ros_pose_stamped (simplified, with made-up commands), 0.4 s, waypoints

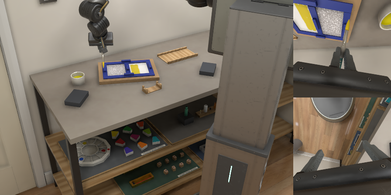R 314 41 945, 0 0 -100, 0 100 0, 110. L 142 758 953, 48 29 -83, -53 85 0, 12. Base. Camera -1079 -151 1661, 73 40 -55, 48 -88 0
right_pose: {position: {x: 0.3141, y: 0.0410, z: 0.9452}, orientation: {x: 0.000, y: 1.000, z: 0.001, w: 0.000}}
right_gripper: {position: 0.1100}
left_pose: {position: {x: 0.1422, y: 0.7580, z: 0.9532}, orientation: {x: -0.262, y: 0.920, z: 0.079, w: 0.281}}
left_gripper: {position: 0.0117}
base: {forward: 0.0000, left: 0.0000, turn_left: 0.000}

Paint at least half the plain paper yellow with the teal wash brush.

right_pose: {position: {x: 0.3138, y: 0.0418, z: 0.9452}, orientation: {x: -0.001, y: 1.000, z: 0.000, w: 0.001}}
left_pose: {position: {x: 0.0765, y: 0.8306, z: 0.9516}, orientation: {x: -0.263, y: 0.919, z: 0.082, w: 0.282}}
left_gripper: {position: 0.0000}
